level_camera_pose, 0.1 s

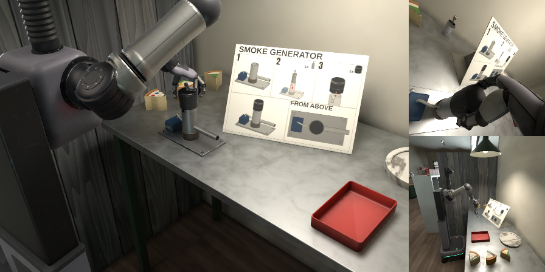R -79 549 1147, -1 100 0, 98 1 17, 66, tips 13 0 104, 20 78 105, 5 78 105, -8 34 55. Base. Camera 1563, -3 52 85, 100 5 0
R480637537499600500598501517066t500500500i500500500m500500500r500500500 B500500500

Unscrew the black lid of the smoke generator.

R480637537499600500592501460066
